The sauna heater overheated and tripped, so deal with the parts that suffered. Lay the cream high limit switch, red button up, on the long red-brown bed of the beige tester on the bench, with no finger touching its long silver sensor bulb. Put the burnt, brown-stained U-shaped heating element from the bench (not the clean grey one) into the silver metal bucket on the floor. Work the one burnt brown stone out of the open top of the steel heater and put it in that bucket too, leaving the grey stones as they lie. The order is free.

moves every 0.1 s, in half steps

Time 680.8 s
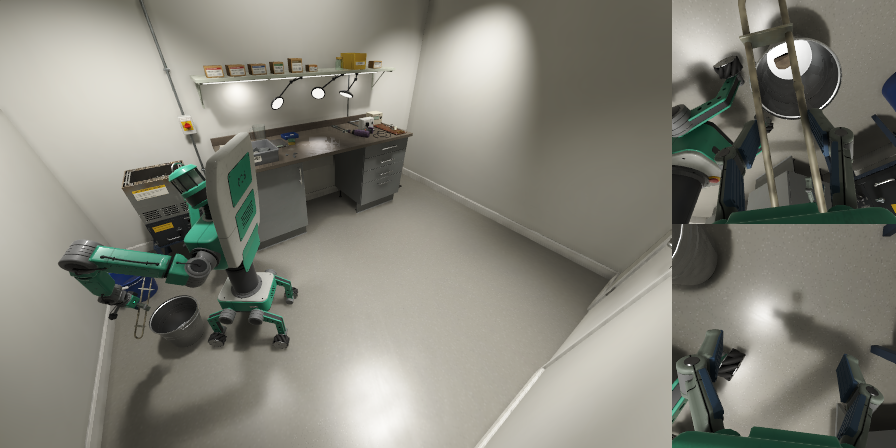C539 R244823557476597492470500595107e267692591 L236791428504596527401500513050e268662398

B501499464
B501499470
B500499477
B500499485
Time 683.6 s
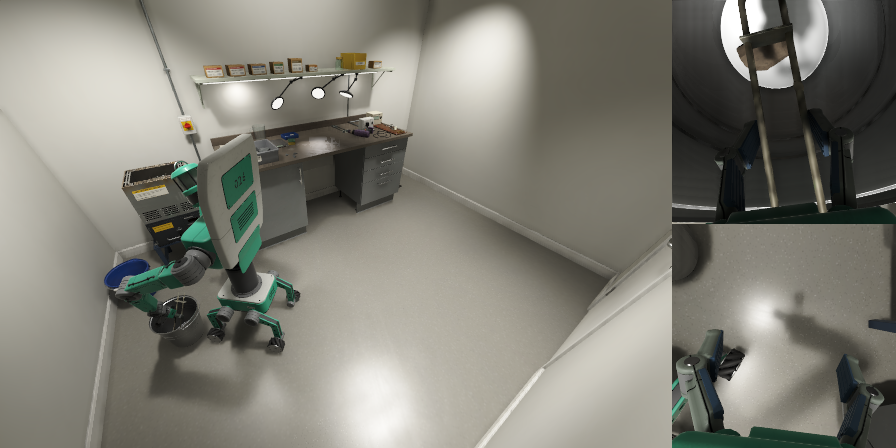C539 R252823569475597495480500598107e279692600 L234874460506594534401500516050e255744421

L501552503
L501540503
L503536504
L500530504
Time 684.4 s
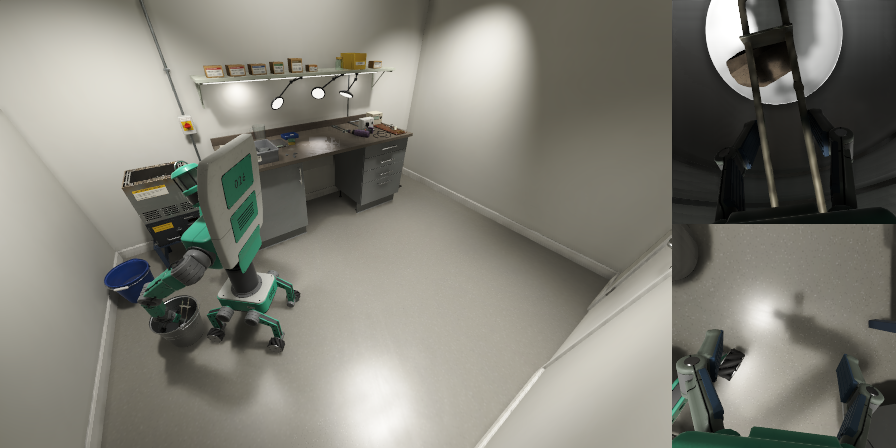C539 R252823569475597495480500598107e279692600 L234888462505594534401500516050e266761426

hold
hold
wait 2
L500494500
hold
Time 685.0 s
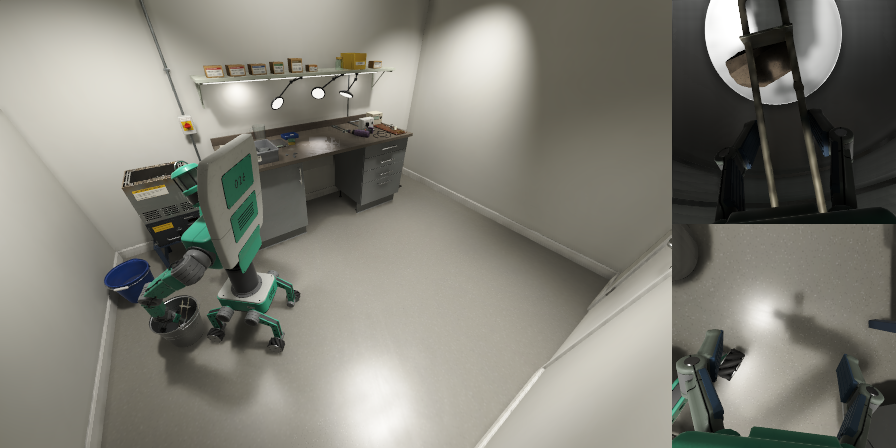C539 R252823569475597495480500598107e279692600 L234888462505594533401500516050e266762426

L500494500
L502494501
hold
hold
L500496500500500500521
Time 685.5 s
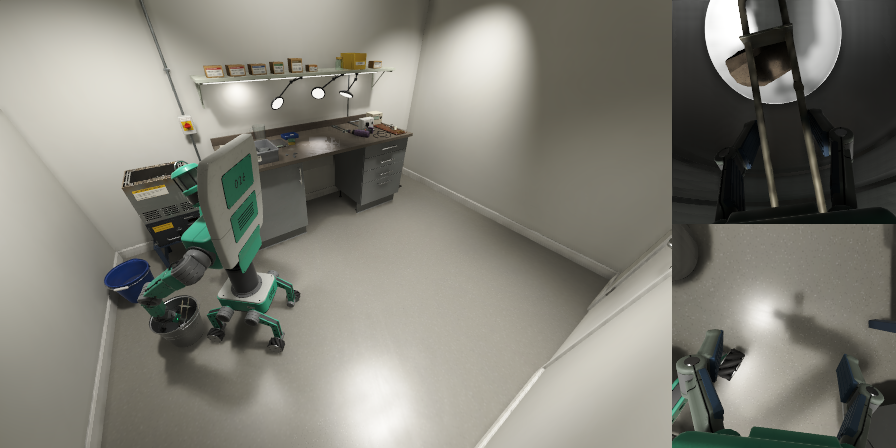C539 R252823569475597495480500598107e279692600 L234888462506594533401500516050e266761426

hold
hold
hold
hold
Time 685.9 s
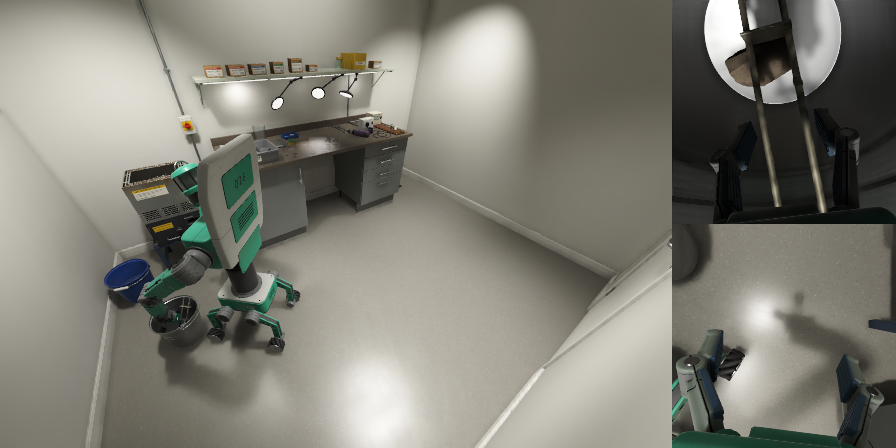C539 R252823569475597495480500598107e279692600 L234888462506594533401500516072e266761427

L501498498
L502490496
L501474494
L497450489
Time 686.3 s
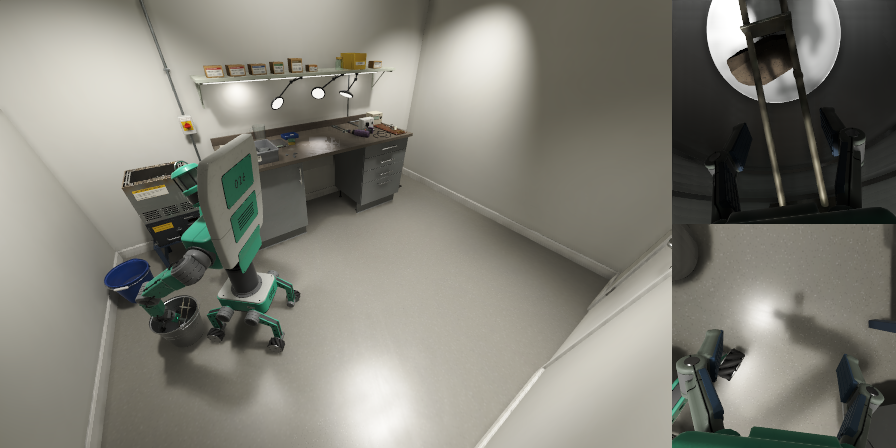C539 R252823569475597495480500598107e279692600 L234886462505594533401500516072e263758425

L499432486
L500416484
L500406487
L499398490
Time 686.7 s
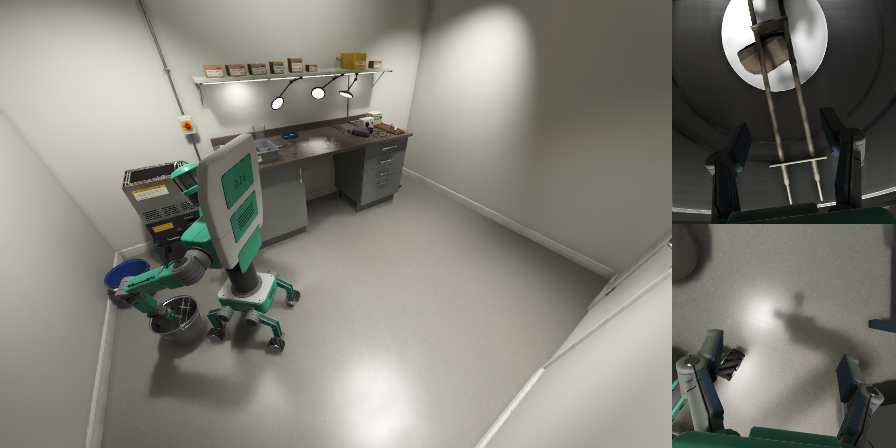C539 R252823569475597495480500598107e279692600 L234870459505594533401500516072e253739419

L499394493
L500390496
L500390496
L499398497
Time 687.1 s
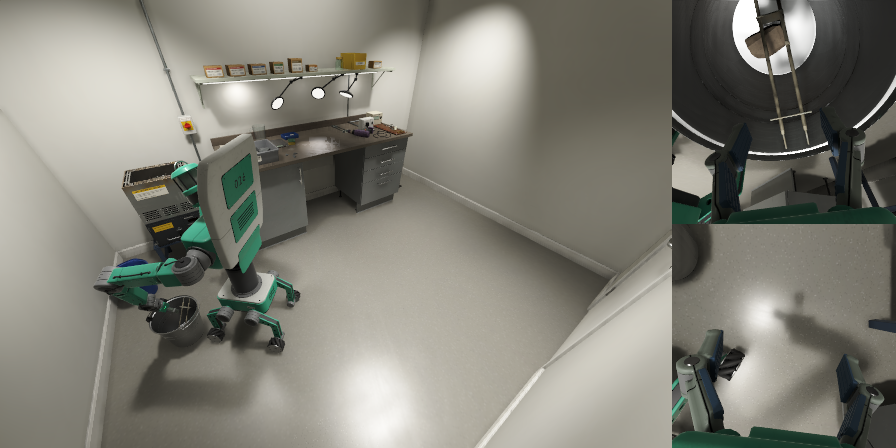C539 R252823569475597495480500598107e279692600 L234847458505594534401499516072e247716415

L499412497
L501430498
L501450498
L501470498
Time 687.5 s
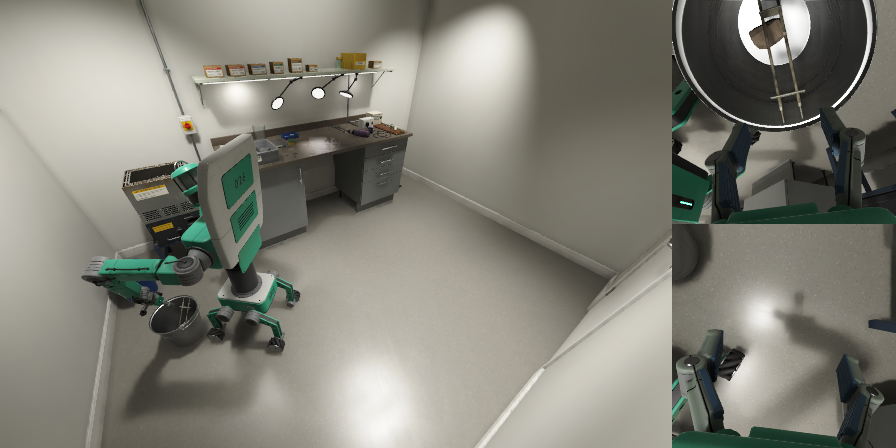C539 R252823569475597495480500598107e279692600 L234832457505594533401500516072e247701414

hold
hold
hold
hold
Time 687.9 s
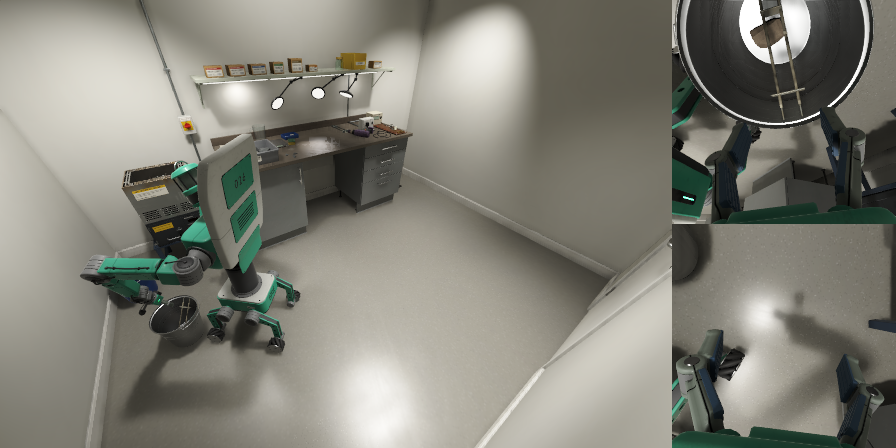C539 R252823569475597495480500598107e279692600 L234831457506594533401500516072e247700414

hold
hold
hold
hold
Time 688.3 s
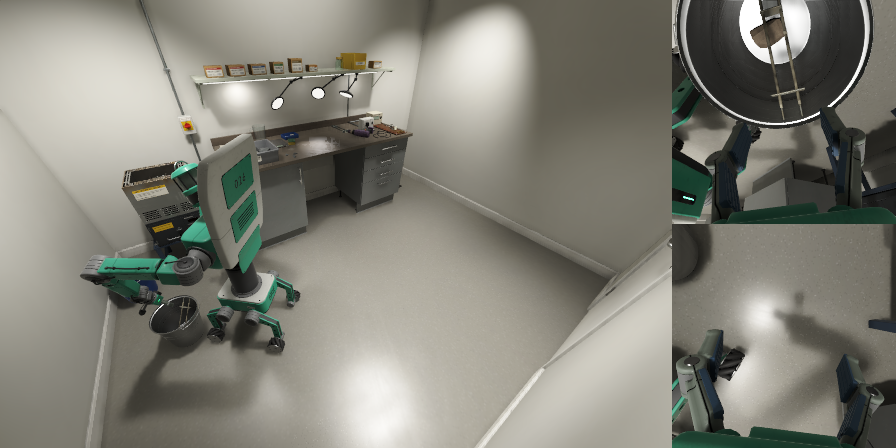C539 R252823569475597495480500598107e279692600 L234831457506594533401500516072e247700414

hold
hold
hold
hold
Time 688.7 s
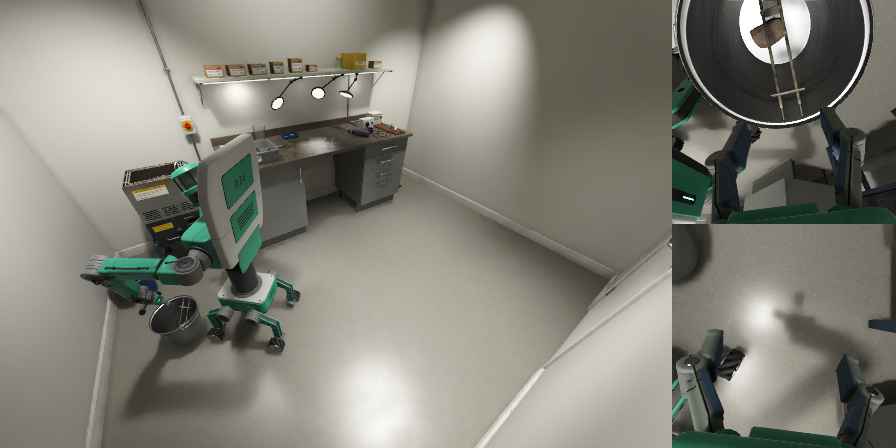C539 R252823569475597495480500598107e279692600 L234831457506594533401500516072e247700414

done
